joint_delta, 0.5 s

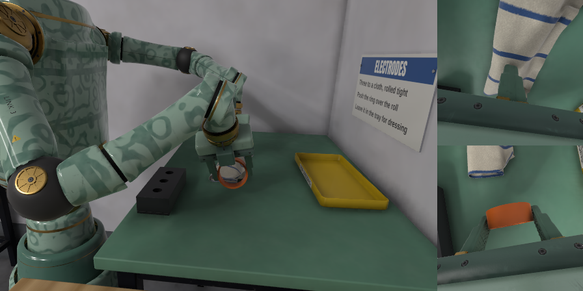R joints 38 35 -22 105 100 -110 -17, 509 -194 935, 22 48 -85, 97 -9 21, 67. L joints 90 14 -97 79 114 -85 -9, 513 11 905, -2 -17 -99, 99 -14 1, 0. Torso joints 328. Base. Camera 457 -791 1184, 3 95 -30, 100 -2 3

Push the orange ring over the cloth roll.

R503500498494508499500485 L504502501504505496503540 B500500500
